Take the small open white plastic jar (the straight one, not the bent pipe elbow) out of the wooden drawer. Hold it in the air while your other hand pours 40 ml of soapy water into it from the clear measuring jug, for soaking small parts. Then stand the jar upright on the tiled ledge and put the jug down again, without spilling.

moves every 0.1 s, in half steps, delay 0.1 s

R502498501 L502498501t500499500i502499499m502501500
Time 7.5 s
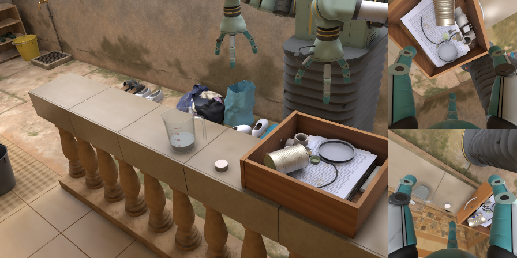C533 R524631568500600500576500435142t500418647i571541647m429541647e496577632 L583632494500600500424500565142t500582647i571459647m429459647e650585476

Lt500497500i505497497m505503501
Lt500479506m520511506
Lt500471507m520511505
Lt500471506m520511504
Lt500471502m520512502
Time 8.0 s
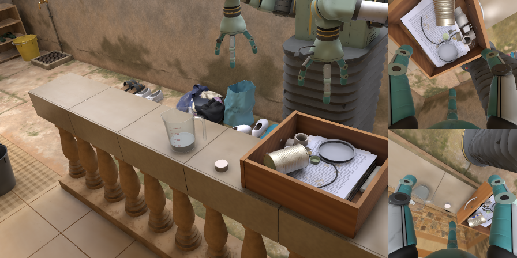C533 R524631568500600500576500435142t500418647i571541647m429541647e496577632 L583632494500600500424500565123t500559653i576456644m447469652e650585476

Lt500471499m520512500
Lt500471496m519512498
Lt500475494m519511496
Lt500482494m517510496
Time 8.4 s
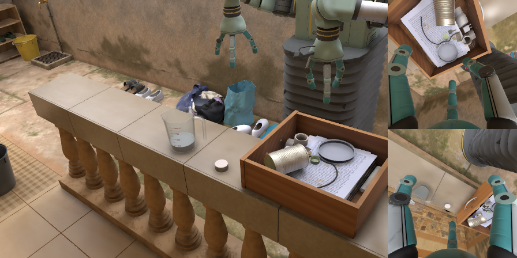C533 R524631568500600500576500435142t500418647i571541647m429541647e496577632 L583632494500600500424500565082t500524652i576456644m469482651e650585476

Lm515508497
Lm513507497
hold
hold
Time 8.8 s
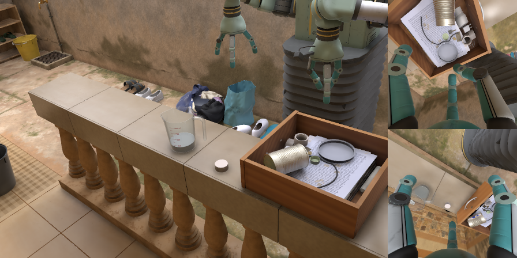C533 R524631568500600500576500435142t500418647i571541647m429541647e496577632 L583632494500600500424500565059t500510647i576456644m487492647e650585476

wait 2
L504496502
L505496503
hold
L504496502
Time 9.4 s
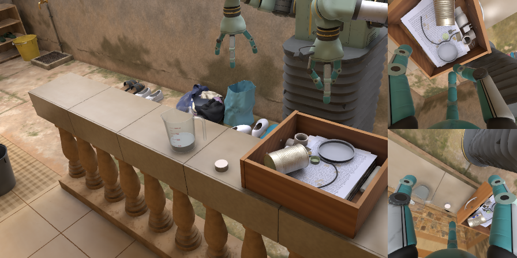C533 R524631568500600500576500435142t500418647i571541647m429541647e496577632 L584632495500600500424500565057t500510647i576456644m490494647e650585476

hold
hold
hold
R487502495500508500500 L491516504501508498500
R466510486500518500500 L478536506502518496500
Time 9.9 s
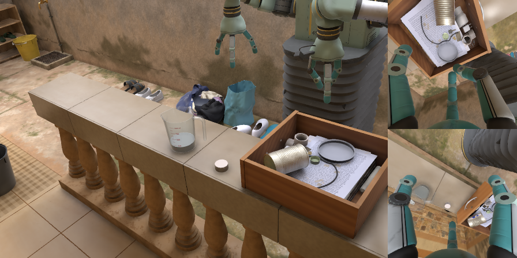C533 R523631568500600500576500434142t500418647i571541647m429541647e496577632 L583632495500600500425500566057t500510647i576456644m490494647e650585476

R437522473500532500500 L457568508506532494500
R412530461500544500500 L438594510507544490500
R390538452499554502500 L424618511508554489500
R375546446499562502500 L415632513509562487500
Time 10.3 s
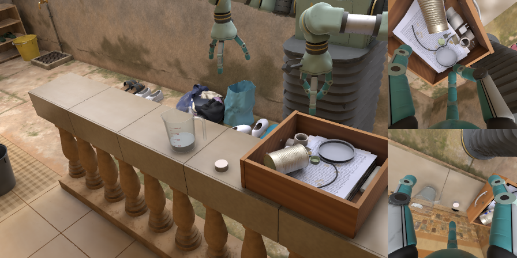C533 R510636562501600501559500419142t500418647i571541647m429541647e495581631 L574646496506600503441501581057t500510647i576456644m490494647e639592477

R368554442499566502500 L419630515508562489500
R368562442499566502500 L426618515508556489500
R371568444499564502500 L443592512507544492500
R375572446498562504500 L459566508506532494500
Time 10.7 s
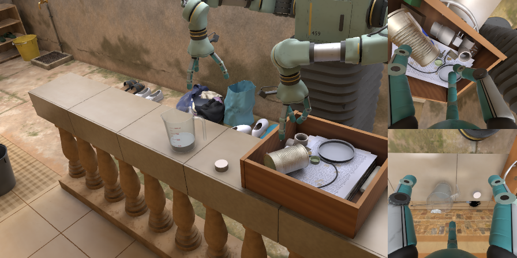C533 R488646553501600501525500403142t500418647i571541647m429541647e494588623 L561667498515599505470499596057t500510647i576456644m490494647e622601483

R386568450498558504500 L479536505
R402560454498552504500 L492516502502508501500
R424546463499540502500
R446532473499528502500
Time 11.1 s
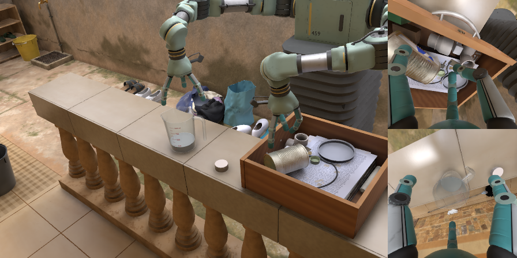C533 R470657545501600501494501400142t500418647i571541647m429541647e494595611 L558672499517598506478498598057t500510647i576456644m490494647e618604485

R470516484499516502500
hold
hold
hold
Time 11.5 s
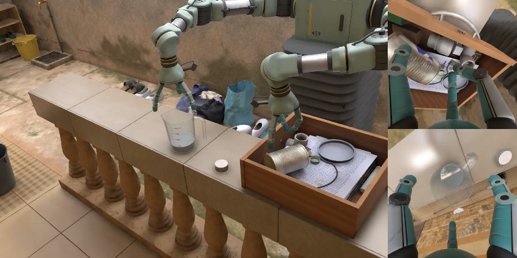C533 R466660543500600500487500401142t500418647i571541647m429541647e495597607 L558672499516598506478498598057t500510647i576456644m490494647e618604485

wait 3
R506494501
hold
L504496500
hold
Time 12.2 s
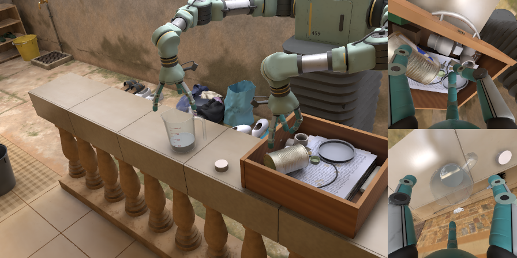C533 R466659543500600500487500401142t500418647i571541647m429541647e495597608 L558672499516598506478498598057t500510647i576456644m490494647e618604485

hold
L503498499
hold
L504504500501502498500
L510518503501502494500
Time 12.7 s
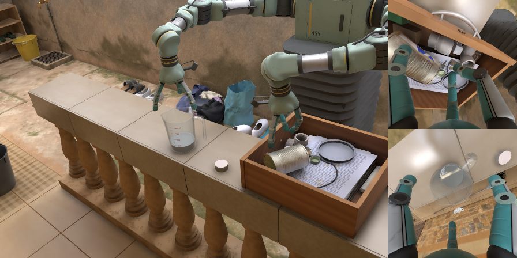C533 R466659543500600500487500401142t500418647i571541647m429541647e495597608 L558672499516598506478498598057t500510647i576456644m490494647e618604485

L515536506504504488500
L515554506504504488500e480542512
L512564504503504490500
L508568502
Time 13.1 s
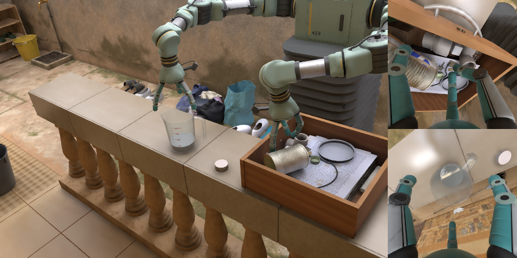C533 R466659543500600500487500401142t500418647i571541647m429541647e495597608 L560681499523597507480497598057t500510647i576456644m490494647e616609486

R504496500 L505564503
L504552502500500500500
L504538502
L503528499
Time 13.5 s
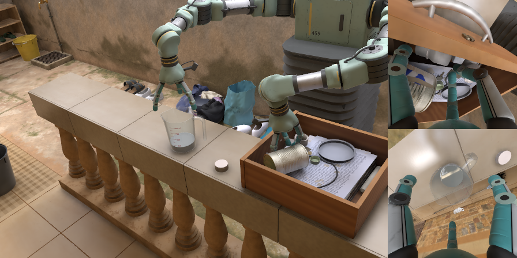C533 R466659543500600500487500401142t500418647i571541647m429541647e495597608 L561690500524597507481497598057t500510647i576456644m490494647e615615487

L501522498
L497514494
L492506486
L491500484
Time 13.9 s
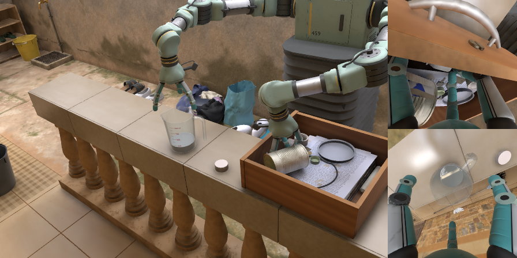C533 R466659543500600500487500401142t500418647i571541647m429541647e495597608 L560693499524597508480497598057t500510647i576456644m490494647e614617488

L492500486
L495504493500500500500
L499510497
L503514499i500500501
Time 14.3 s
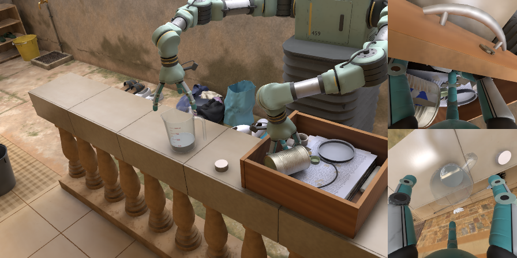C533 R466659543500600500487500401142t500418647i571541647m429541647e495597608 L558694497524597508480497598057t500510647i576456644m490494647e613618489

L503514499
hold
Li500500499
L504500502
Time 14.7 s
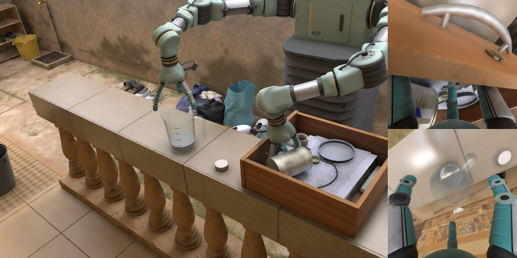C533 R466659543500600500487500401142t500418647i571541647m429541647e495597608 L558696497524597508480497598056t500510647i575456645m490494646e612619490

hold
hold
Li501500500
hold
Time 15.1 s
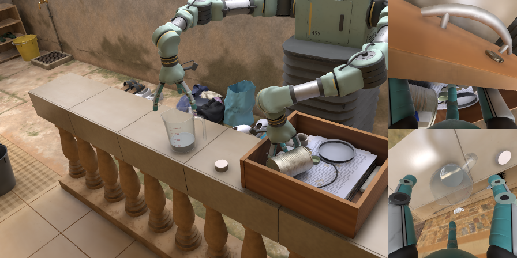C533 R466659543500600500487500401142t500418647i571541647m429541647e495597608 L558696497524597508480497598057t500510647i576456644m490494646e612619490

hold
Li495503502
Li491505504
Li489506505
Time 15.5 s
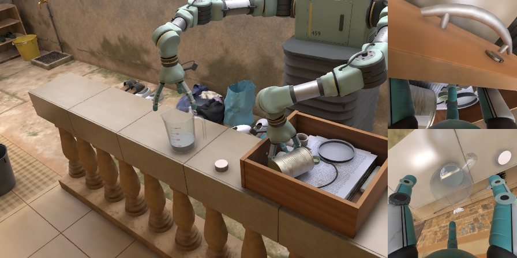C533 R466659543500600500487500401142t500418647i571541647m429541647e495597608 L558696497524597508480497598054t500510647i573458645m490494647e612619490

Li489506504
Li488506504
Li488506504
Lt500498500i488506504m503498500
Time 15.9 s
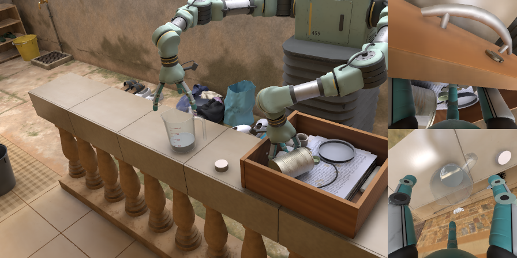C533 R466659543500600500487500401142t500418647i571541647m429541647e495597608 L558696497524597508480497598051t500511647i567461647m488495647e612619490

Lt500497499m504497500
Lt500496498i489506503m506496499
Lt500495497m507495498
hold
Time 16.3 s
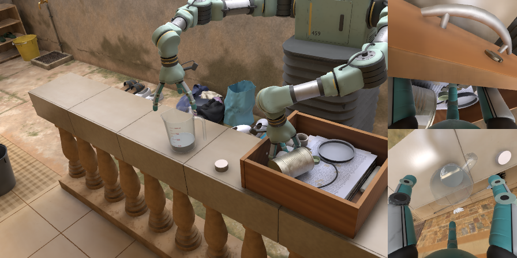C533 R466659543500600500487500401142t500418647i571541647m429541647e495597608 L558696497524597508480497598051t500510647i566461647m489494647e612619490

hold
hold
L505494503500506500500
L509490505500514500500
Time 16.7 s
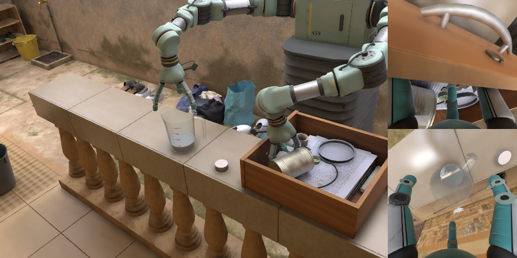C533 R466659543500600500487500401142t500418647i571541647m429541647e495597608 L558696497524597508481497598051t500509646i567460647m489493647e612619490

L511486506500520500500
L512486507500522500500
L511486508502522501500
L511484508502520501500
